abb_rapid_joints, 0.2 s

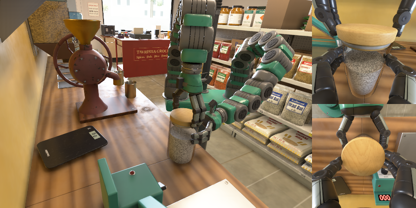R joints 18 12 -8 11 13 32 -35, 680 -271 178, 0 0 -100, 88 47 0, 92, tips 0 -57 145, 12 52 147, -12 51 147. L joints -39 13 26 26 -72 -14 95, 676 -264 117, 47 -88 -11, -88 -47 0, 91, tips 0 56 146, 12 -52 147, -12 -52 147. Camera 1201 -388 465, -90 3 -43, 2 100 4
T_ROB_R: MoveAbsJ [17.7,12.5,-8.1,11.3,12.7,32.1,-34.6], vmax, fine, tool0;
T_ROB_R: g_MoveTo 91.9;
T_ROB_R: Set_thumb [0.0,-57.4,145.2];
T_ROB_R: Set_index [11.5,51.7,146.7];
T_ROB_R: Set_middle [-11.5,51.5,146.8];
T_ROB_L: MoveAbsJ [-39.4,13.2,26.2,26.3,-71.7,-13.9,94.7], vmax, fine, tool0;
T_ROB_L: g_MoveTo 90.9;
T_ROB_L: Set_thumb [0.0,55.7,145.8];
T_ROB_L: Set_index [11.5,-52.2,146.8];
T_ROB_L: Set_middle [-11.5,-52.3,146.8];

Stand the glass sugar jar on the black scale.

T_ROB_R: MoveAbsJ [17.7,12.4,-8.0,11.5,12.8,31.9,-34.7], vmax, fine, tool0;
T_ROB_R: g_MoveTo 93.3;
T_ROB_R: Set_thumb [0.0,-58.5,145.2];
T_ROB_R: Set_index [11.5,52.7,146.8];
T_ROB_R: Set_middle [-11.5,52.6,146.8];
T_ROB_L: MoveAbsJ [-39.3,13.2,26.1,26.3,-71.8,-13.9,94.9], vmax, fine, tool0;
T_ROB_L: g_MoveTo 76.4;
T_ROB_L: Set_thumb [0.0,18.9,141.6];
T_ROB_L: Set_index [11.5,-21.7,144.0];
T_ROB_L: Set_middle [-11.5,-21.7,144.0];
